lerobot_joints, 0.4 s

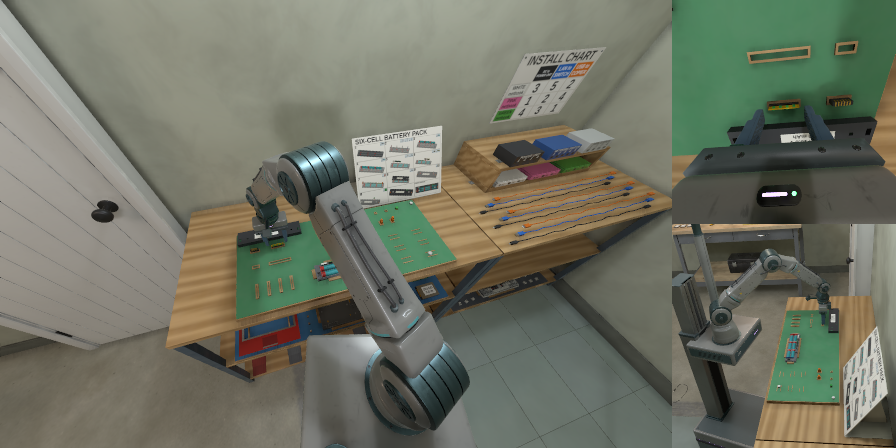R joints -36 47 4 87 -4 46 27, 513 362 52, 0 0 -100, -25 97 0, 57. Torso joints 551. Base. Camera 2 149 720, 66 -1 -75, -2 -100 0
{"j1.pos": -36.1, "j2.pos": 46.9, "j3.pos": 3.7, "j4.pos": 87.5, "j5.pos": -3.7, "j6.pos": 45.9, "j7.pos": 26.5, "grip.pos": 52, "t1.pos": 550.7, "forward.pos": 0.0, "left.pos": 0.0, "turn_left.pos": 0.0}

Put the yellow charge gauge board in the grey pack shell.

{"j1.pos": -36.2, "j2.pos": 47.9, "j3.pos": 3.6, "j4.pos": 87.5, "j5.pos": -3.8, "j6.pos": 44.8, "j7.pos": 26.6, "grip.pos": 52, "t1.pos": 550.8, "forward.pos": 0.0, "left.pos": 0.0, "turn_left.pos": 0.0}
